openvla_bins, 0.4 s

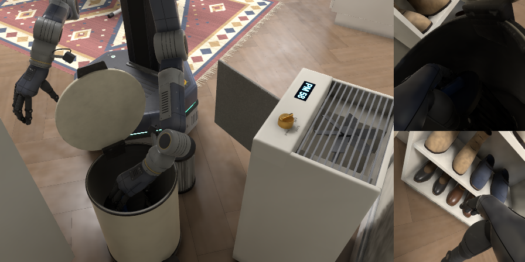R -474 -66 1038, -1 71 70, -52 59 -61, 96, tips 15 -12 123, 21 106 124, 4 106 125, -13 107 122, -28 104 102. L -192 190 994, -11 71 70, 92 -19 33, 70, tips 16 -6 125, 21 -96 127, 4 -86 126, -12 -88 122, -28 -93 108. Camera 1076, 1 -71 -70

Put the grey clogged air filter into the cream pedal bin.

128 128 128 128 128 128 255 128 128 128 128 128 128 128 128 128 128 128 128 128 128 128 128 128 128 128 128 128 199 130 156 132 128 121 127 128 112 131 128 122 128 128 125 127
